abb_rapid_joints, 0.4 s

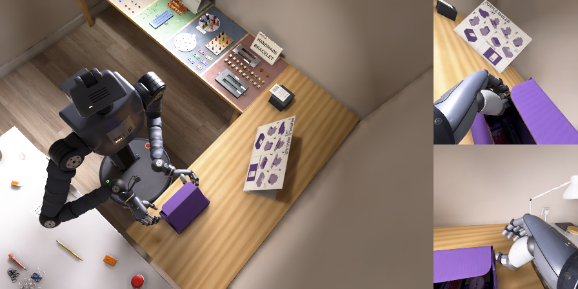R joints 15 48 -55 140 -24 -74 108, 451 -131 234, 56 40 -73, 81 -45 37, 40, tips 15 19 124, 21 74 125, 4 75 125, -13 75 122, -27 77 109. L joints -11 4 -38 102 -80 -62 163, 476 98 118, 93 -24 -27, -25 -97 -1, 0, tips 20 -44 122, 21 -60 126, 4 -58 125, -12 -61 121, -25 -56 110. Torso joints 761. Base. Camera 677 -174 1683, -17 32 -93, 73 68 10
T_ROB_R: MoveAbsJ [14.8,47.8,-55.0,139.7,-24.4,-73.9,107.8], vmax, fine, tool0;
T_ROB_R: g_MoveTo 40.3;
T_ROB_R: Set_thumb [14.7,19.4,124.1];
T_ROB_R: Set_index [21.2,74.4,125.5];
T_ROB_R: Set_middle [4.3,74.9,125.1];
T_ROB_R: Set_ring [-12.8,74.9,121.8];
T_ROB_R: Set_little [-27.0,77.2,109.2];
T_ROB_L: MoveAbsJ [-11.2,4.3,-38.1,101.8,-79.5,-62.4,162.7], vmax, fine, tool0;
T_ROB_L: g_MoveTo 0.0;
T_ROB_L: Set_thumb [19.5,-44.0,122.4];
T_ROB_L: Set_index [21.1,-60.1,126.3];
T_ROB_L: Set_middle [4.0,-57.5,125.1];
T_ROB_L: Set_ring [-12.3,-61.5,121.1];
T_ROB_L: Set_little [-25.2,-56.5,109.9];
Set_torso [760.6];
Set_base [0.0,0.0,0.0];

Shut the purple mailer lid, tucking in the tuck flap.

T_ROB_R: MoveAbsJ [27.5,38.5,-60.8,137.1,-11.9,-81.6,87.0], vmax, fine, tool0;
T_ROB_R: g_MoveTo 44.1;
T_ROB_R: Set_thumb [14.6,16.7,124.1];
T_ROB_R: Set_index [21.2,76.2,125.5];
T_ROB_R: Set_middle [4.4,75.9,125.1];
T_ROB_R: Set_ring [-12.9,77.5,121.8];
T_ROB_R: Set_little [-27.0,78.9,109.2];
T_ROB_L: MoveAbsJ [-11.2,4.1,-38.2,101.3,-79.3,-62.3,163.3], vmax, fine, tool0;
T_ROB_L: Set_thumb [19.6,-51.4,119.7];
T_ROB_L: Set_index [21.4,-55.3,125.2];
T_ROB_L: Set_middle [4.3,-53.0,122.6];
T_ROB_L: Set_ring [-12.4,-61.4,121.1];
T_ROB_L: Set_little [-35.2,-55.5,109.9];
